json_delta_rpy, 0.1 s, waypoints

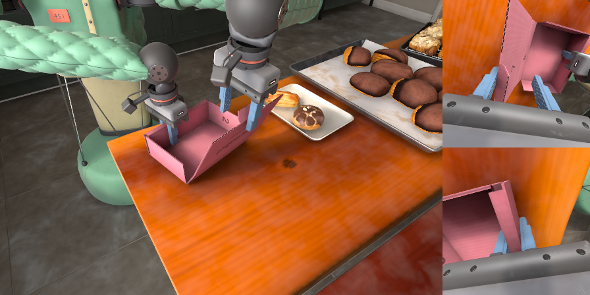R 649 283 765, 1 0 -100, -81 -59 -1, 14. L 793 427 927, -10 -7 -99, -81 -58 12, 59. Base. Camera 1241 319 1270, -72 12 -68, 17 99 -1

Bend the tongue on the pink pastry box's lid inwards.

{"right": {"position": {"x": 0.4, "y": -0.2, "z": -2.0}, "rotation": {"roll": 0.0, "pitch": 0.1, "yaw": 0.0}, "grip": 0.39}, "left": {"position": {"x": 39.4, "y": 29.7, "z": 1.4}, "rotation": {"roll": -0.3, "pitch": 0.3, "yaw": 0.0}, "grip": 0.56}}
